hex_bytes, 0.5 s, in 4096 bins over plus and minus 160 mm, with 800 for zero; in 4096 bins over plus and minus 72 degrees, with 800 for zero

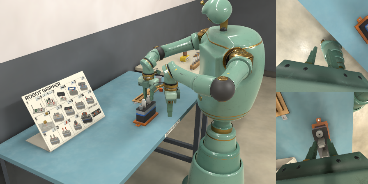R 49 719 1519, 1 100 1, 86 0 -51, 32. L 139 661 1228, -1 100 0, 1 0 100, 32. Base. Camera 845, -1 41 91, 100 2 0

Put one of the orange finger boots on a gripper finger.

AB874F65C7F98057F9AF28017FC801800800800B4E800800800
